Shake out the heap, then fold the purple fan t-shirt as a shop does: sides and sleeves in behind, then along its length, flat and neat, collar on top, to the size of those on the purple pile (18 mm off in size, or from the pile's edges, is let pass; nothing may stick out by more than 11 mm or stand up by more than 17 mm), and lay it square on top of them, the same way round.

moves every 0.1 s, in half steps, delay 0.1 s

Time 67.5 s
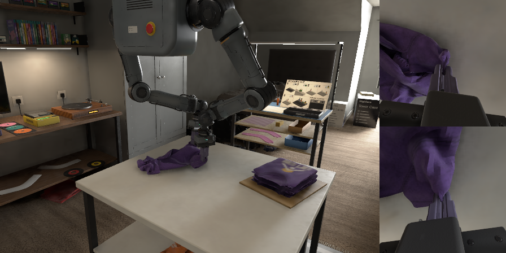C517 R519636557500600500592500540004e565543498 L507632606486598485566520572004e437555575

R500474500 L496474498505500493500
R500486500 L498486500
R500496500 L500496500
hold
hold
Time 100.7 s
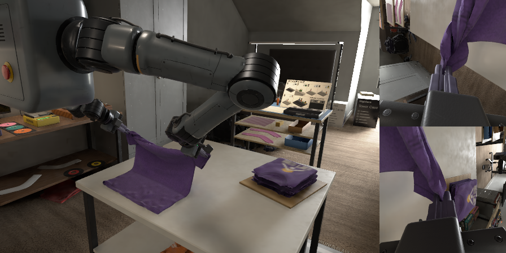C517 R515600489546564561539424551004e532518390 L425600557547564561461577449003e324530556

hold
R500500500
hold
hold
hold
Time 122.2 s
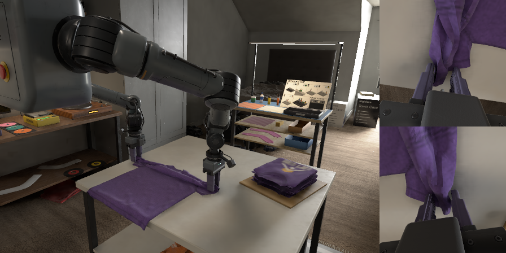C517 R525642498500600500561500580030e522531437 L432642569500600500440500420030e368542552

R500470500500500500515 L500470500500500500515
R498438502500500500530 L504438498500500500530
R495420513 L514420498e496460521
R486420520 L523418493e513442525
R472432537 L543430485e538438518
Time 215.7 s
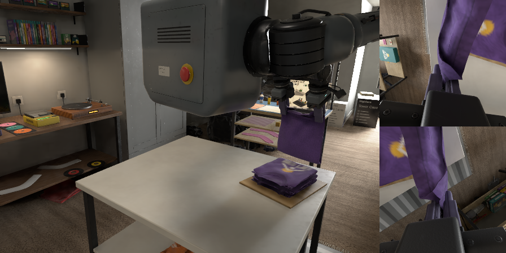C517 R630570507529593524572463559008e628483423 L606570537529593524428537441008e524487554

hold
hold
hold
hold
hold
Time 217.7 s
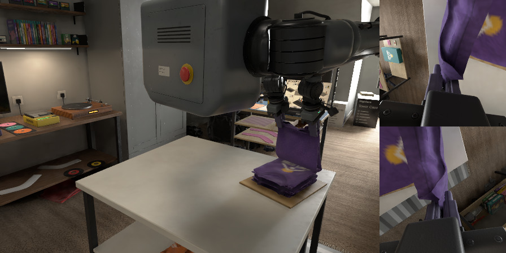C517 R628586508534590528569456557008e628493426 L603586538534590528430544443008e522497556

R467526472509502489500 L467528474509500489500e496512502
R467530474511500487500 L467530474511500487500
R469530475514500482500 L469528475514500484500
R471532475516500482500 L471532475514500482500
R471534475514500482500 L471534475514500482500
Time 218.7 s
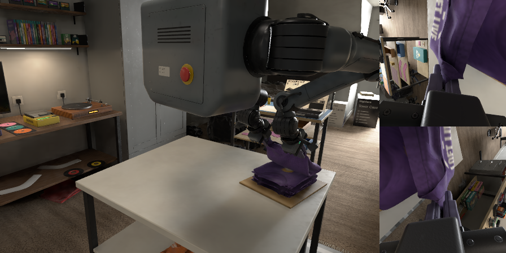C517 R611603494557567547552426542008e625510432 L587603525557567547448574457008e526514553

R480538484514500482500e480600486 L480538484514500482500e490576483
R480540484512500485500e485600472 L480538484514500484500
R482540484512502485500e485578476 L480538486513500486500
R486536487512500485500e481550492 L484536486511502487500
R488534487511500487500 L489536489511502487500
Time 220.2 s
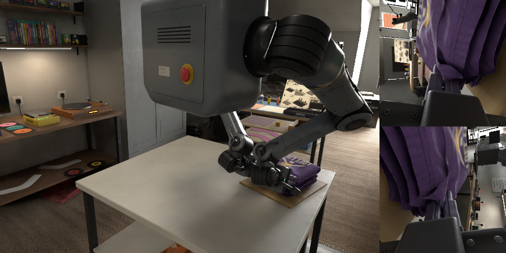C517 R602626487572537559528407523008e611543434 L578626517572536559472593477008e529542537

hold
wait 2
R502496500500500502510 L502496502498500502510
R502490502500500502521 L504490502498500502522
R504486504 L504486504
R504486504498500500532 L502486504500500500532
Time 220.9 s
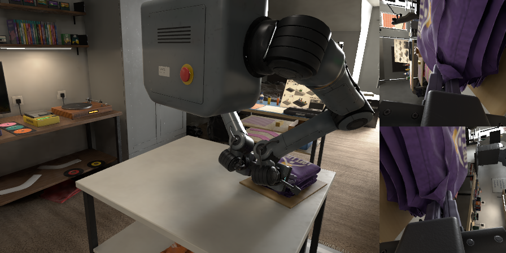C517 R602624487572537559529407523008e612543433 L578624517572537559471593476012e529542538

R504488504 L502488504e493502505
R502490502500500500520 L500494502498500500513
R500494498 L500496500
R496498496 L498498498500500502500
R487500489498500502500 L489500489498500504500
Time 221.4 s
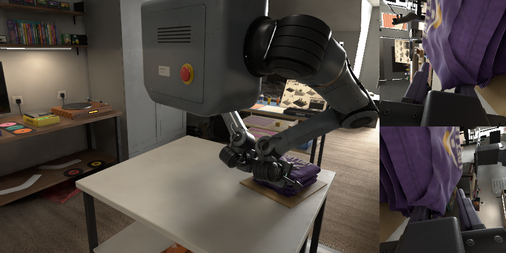C517 R603621488572537559529407524045e614541432 L579621518572537558471593476045e527541539

R476502481495500507500 L476502481495500507500
R467504472491500509500 L465504472493500509500
R462504468491500511500 L460504468491500511500
R460502466491500511500 L460502466491500511500
R460498468491500511500 L462498468491500511500
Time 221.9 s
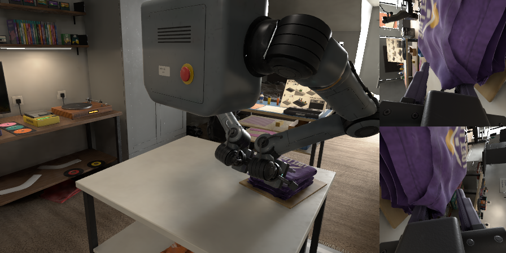C517 R596621482569546556535411529045e615545425 L571621512569545556465589471045e521545542

R471492477489500513500e507522453 L471492477489500511500
R485484488489500513500 L485484488487500514500
R493478495489500513500 L493478495488500515500
R493478495488500515515 L495478494488500515515
R495478494486498518500 L493480495488500515500
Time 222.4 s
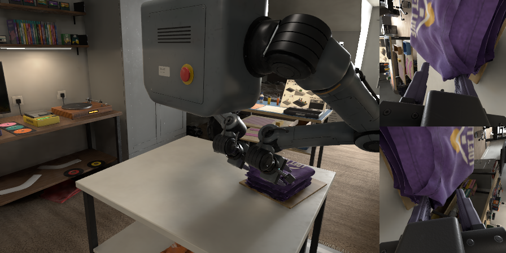C517 R590617477563560550546420537045e617550411 L566618507562560551454580462045e509548548

R498478496486498518500 L494478499486500516500
R502478500486500518500 L498478504484500518500
R506480501486500518500 L499478508484500518500
R510482499488500515500 L499482510486500516500
R512480503489500513500 L505480509489502513500
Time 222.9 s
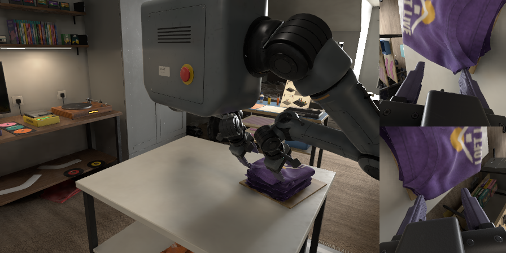C517 R591612477550576541559435548060e612561390 L565612508550576541441565451060e486558548

R515480504491500513500e397570447 L510480513491502511500e421574408
R517480504491500513500e378566468 L508480515491500511500e436574380
R519480504491500511500e358562494 L508478517491500511500e459572352
R522480501489500511534e350554523 L506480521489500513534e489562334
R527478503487500514500e347538556 L509480525488498515500e526544326
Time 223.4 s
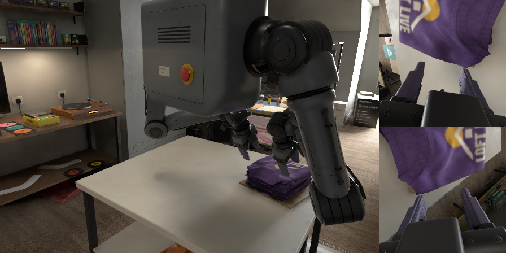C517 R595608477539586533567449555060e579581378 L566608512540586532433551446060e466580517

R531478505486502516500e368520581 L511478527488498517500e561524346
R533478510489502513500e421504584 L518478530491500513500e571508401
R538476518493500507500 L526476535495500507500e569498454
R549474525494500505500 L533474543495498507500
R553472526495500507500 L535474546495498507500
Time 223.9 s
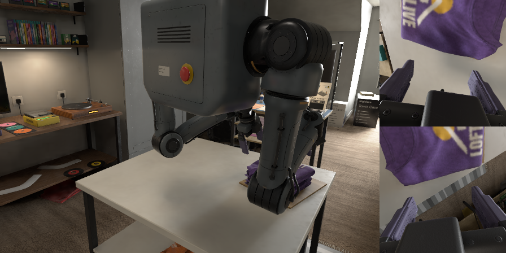C517 R604602479528593523572464559094e549585397 L570602521529593523428537441094e479586482

R549474525495500507500 L535474542495500507500e567490508
R537480520494500505500e527492541 L526478535497500506500e546492519
R519490510 L514488519e524496515
R506496501 Le505500506
hold
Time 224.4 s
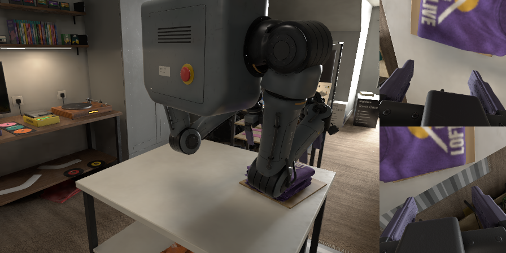C517 R614598483524595519573469561094e553583412 L577598530524595520426531440094e495583482

hold
L500500502
hold
hold
L498500500
hold
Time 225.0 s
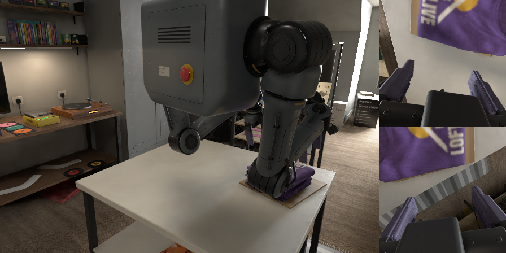C517 R614597483524595520573469561094e553583412 L576598530524595520426531440094e495584482

hold
hold
R487502491502500498460 L488500487502500498460
R472502483505500493460 L477502474503500494460
R461504476505500493460 L468506467505500493460
R459506475505500493500 L468506465507500493500
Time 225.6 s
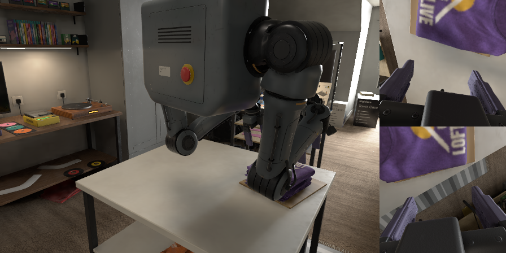C517 R611598482526594521573466560094e551584408 L574598527526594521427534440094e490584481

R459506478507500491500 L470506467507500491500
R457510477509500491460 L470510463507500489460
R455514475509500491460 L467514459509500489460
R453516477509500489460 L467516459509502489460
R454518481511500489463 L471518459509502489460
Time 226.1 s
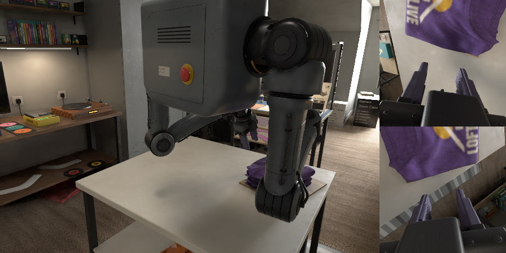C517 R599600475534590528569456557037e553586387 L565600517534589529431545443042e469586489

R454522481511498489500 L475522457509500487472
R460526484511498489500 L478526462509500487500
R466528488511500489500e647444499 L479528472509500487500e536434657
R473532489511500489500e627444534 L483532476509500487500e569434627
R473538489509500489500e605446556 L483538478509500489500
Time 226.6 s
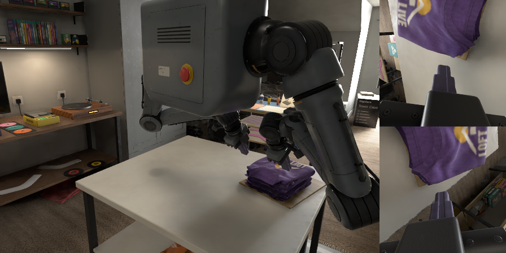C517 R587606470545581537563442552000e589575372 L557606506545581537437558448000e463573529

R475542489509502489500e576456568 L483542478509500489500
R477546491511500489500e555464580 L487546477511500489500e599464535
R477550495511500487500e542466590 L492550479511500487500e603468518
R484552500510500485500e533466595 L496552484511500487500e603470504
R490554501511500487500e519470594 L499554490511500489500e591480490
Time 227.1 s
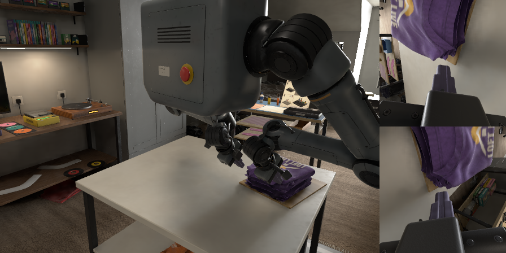C517 R580618467554571545555430545000e610563392 L553618499555571544445570455000e489560545

R492554503509500489500e501482582 L501554494511500489500
R494552503507500491500e486494568 L501552494509500491500
R496550502505500491500e476502557 L501548494507500493500
R498546504505500491500 L504544498507500493500
R507536509505500493500 L513536505505500493500
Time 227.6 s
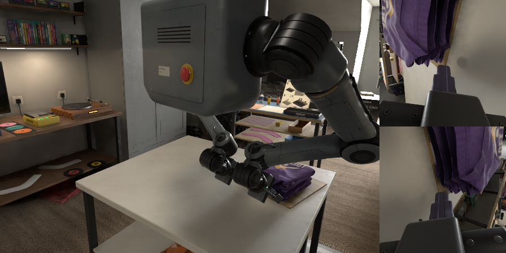C517 R578632467562560550547420538000e609559414 L553633497562560551453580462000e508558538

R516526514 L519528512
R514514513 L515514510
L507504505
hold
R500500498
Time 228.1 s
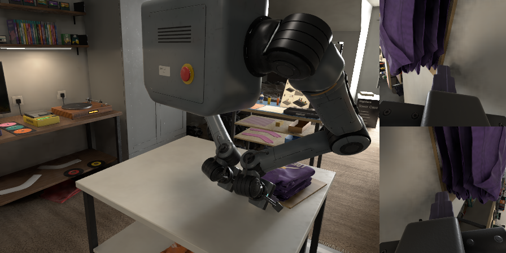C517 R580639470564557552544418536000e606557423 L556639500563557552456582464000e517557534

hold
hold
R502500502 L502500502
R504500504 L504500504
R507500507 L509500507
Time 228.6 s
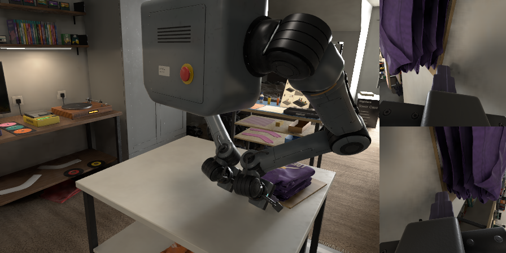C517 R580639470563557552544418536000e606557423 L556639499563558552456582463000e517557534

R509500507 L509500507
R509500507 L509500507
R509500509 L509500507
R511500511 L511500509
R513500511 L513498511
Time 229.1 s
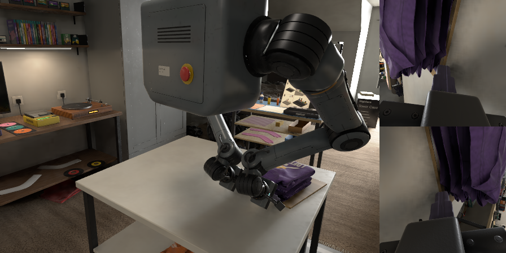C517 R583639472563557552544418536000e607555426 L558639501563558552456582463000e519555534

R513498511 L513498511
R513498511 L513500511
R513500511 L513500511
R513500511 L513500511
R513500511 L513500511
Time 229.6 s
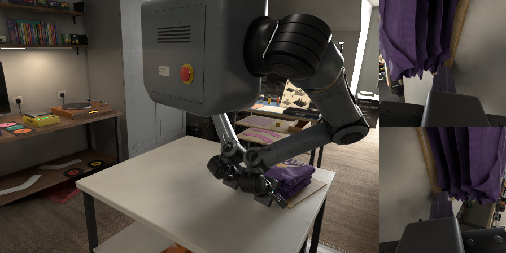C517 R586639474563557552544418536000e608551429 L562639504563557552456582464000e523551534

R513500511 L513500511
R513500511 L513500511
R511500509 L513500509
R509500509 L511500509
R509500507 L509502507
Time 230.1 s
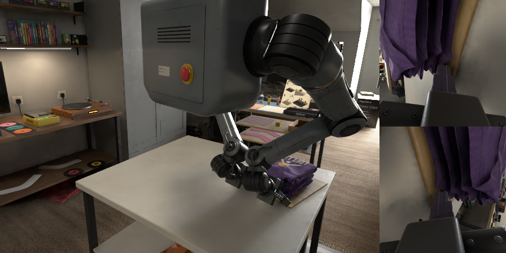C517 R589639477563557552544418536000e608547434 L565639507563557552456582464000e527548533

R509500507 L509502507
R509500505 L509502507
hold
hold
hold
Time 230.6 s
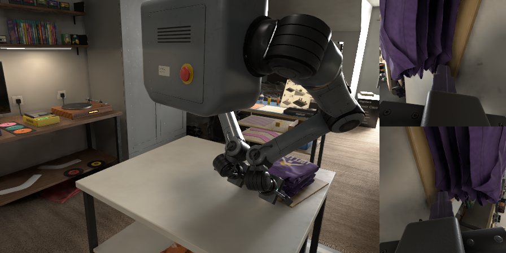C517 R591639479563557552544418536000e608545436 L567639508563557552456582464000e530545533

hold
hold
R498500500
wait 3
R482490486 L482494486
R469478471 L467482476
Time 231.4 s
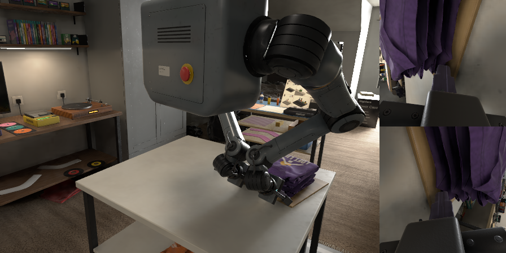C517 R591639479563557552544418536000e608545436 L567639508563557552456582464000e530545533

R470466467495500507500 L463466478495500507500
R481450478489500513500 L475450489489500511500
R495436489488500515500 L486438498489500513500
R499432488488500515500 L488434497488500515500e399512552
R503434488488498515500 L488432501488500515500
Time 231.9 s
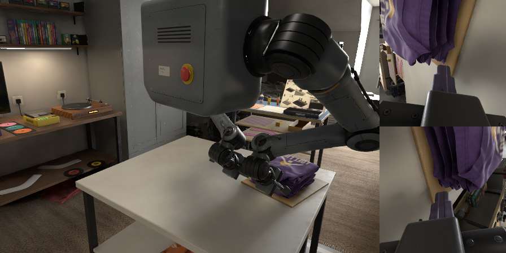C517 R586627473558566547551425542000e615553413 L560628504558565548450576458000e510552544

R514434496489498513500e492528380 L493432511487500514500
R527442503491498511500e482526393 L502442522489498511500e377532502
R533454506493496511500e465532409 L509452527491498509500e393532484
R532458512493496509500e441546420 L513456529493498507500e400544457
R534460514495496507500 L518460530493498507500e409558430
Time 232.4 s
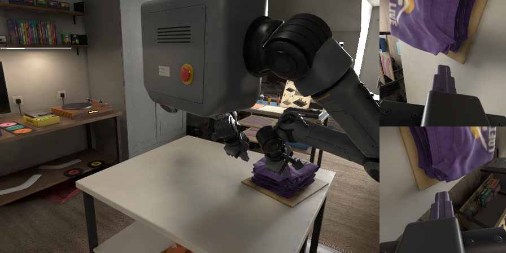C517 R590611472548578541559437550000e611562383 L560612508548577541441563450000e477560546

R538464514495496509500e380572457 L520464532493498507500e426566402
R542466517495498509500e354576491 L522464536493498507500e454568378
R552466518493500507500e339570537 L527464545493498509500e493570354
R561466523491500509500e350552582 L532466555493498511500e539562345
R563470527491500509500e393528605 L537472558493498511500e572540373
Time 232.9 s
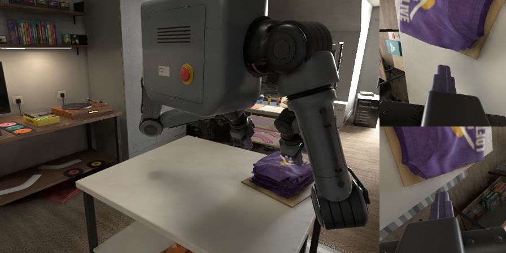C517 R602602476540584536563446556000e573582376 L565602518541584535437554444000e461580514

R562474531491500507500 L539474556493500509500e585518416
R558478536493500507500 L540480554493500507500
R552482536495500507500 L538486550495498507500
R548486535494500505500 L535490544495500507500
R544490533494502505500 L533492541497500506500
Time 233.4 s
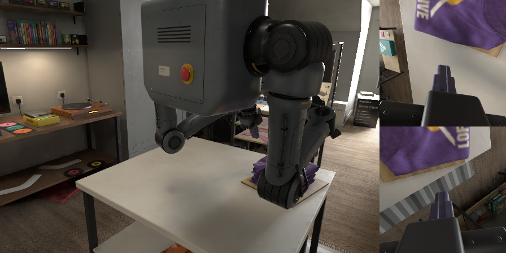C517 R618596483532590529567456560000e557584404 L575596533533590529433544440000e483585492

R527494521 L521498524
R507498507
L496502496498500500500
hold
hold
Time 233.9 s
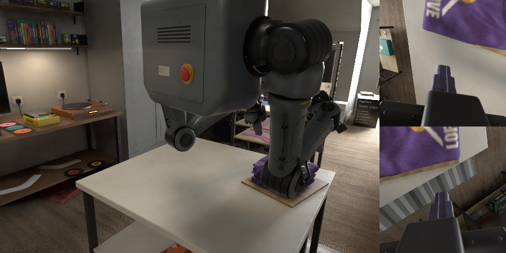C517 R624595488530591527568460561000e561582411 L579595538530591527432541439000e491584492

hold
hold
L500500500
Le486502518
L500500502e475502527
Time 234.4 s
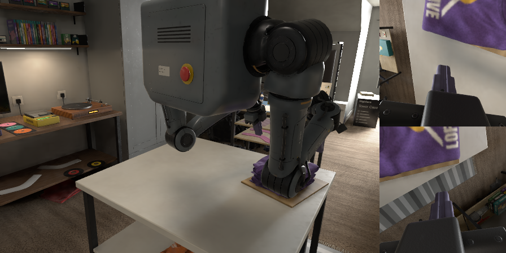C517 R624595488531591527568459561000e562582411 L580595538530591527432541439000e491584492

Le477502527
Le481500526
Le483498526
Le485496526
hold
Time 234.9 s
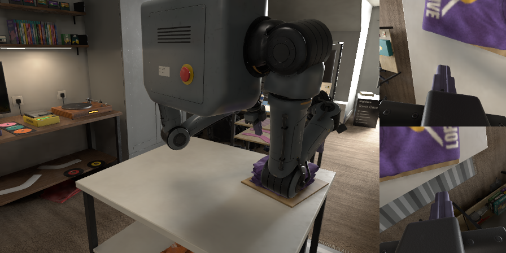C517 R624595488531591527568459561000e561583411 L580595538530591527432540439000e485584499

Re505502487 Le494498515
Re513504476
R502500500e515504472
Re517504472
Re517504474
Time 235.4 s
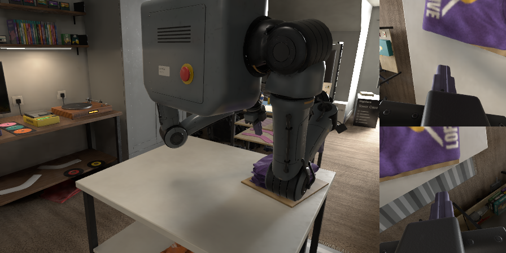C517 R624595488530591527568459561000e564583407 L580595538531591527432541439000e484584503

Re517502476
Re520500478
Re522498479
Re522498483
R494502503500500502530e517498490 L501500494500500500530
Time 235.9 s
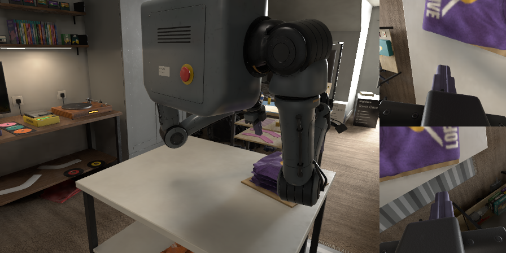C517 R624595488530591527568459561000e569583401 L580595538531591527432541439000e484584503

R479504508497498506500e505498507 L508502479494500505500
R465506514493498513500e493498523 L512506464489500507500
R458510519492500517500 L517510456485502508500
R454516519492498519500 L517516452483502510500
R452524520490498521500 L516522448479502512500
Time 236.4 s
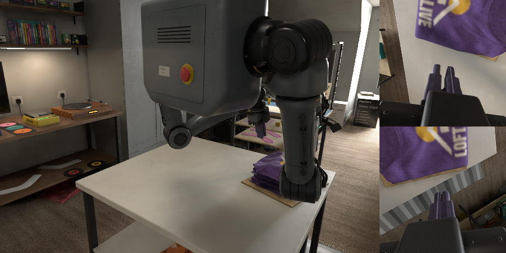C517 R618597491522595524571468562007e569583404 L582597532527594520430533437018e488584499

R452528520491498523500 L516528450477502513500
R456532519489498525500 L517532454477502513500
R460536517489498525500 L515536458478502515500
R470538516490498521500 L514540468479502512500
R477540513494500515500 L511542477485500508500
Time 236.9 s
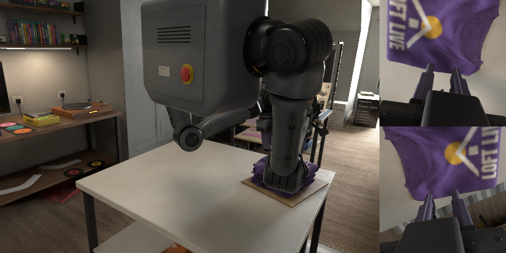C517 R605605496500599514574490566030e562581415 L586605518515599499426510434030e499582489

R487540510495500511500 L506540483489500505500
R491538505497500506500e500498504 L503538490493500505500e504498500
R496528502e506500495 L504530496e497500506
R500522500500500500500e502502496 L502522500e494502505
R500526500e498502496 L498524500
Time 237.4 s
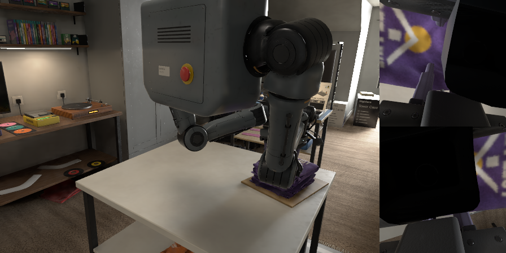C517 R602615498491599510575500566030e560581418 L589615514509599489425500433030e502581486

R500530500 L498528502
R500530500 L500528502
R500528500 L500526500
R500524500 L500524500
R500518500 L500520500
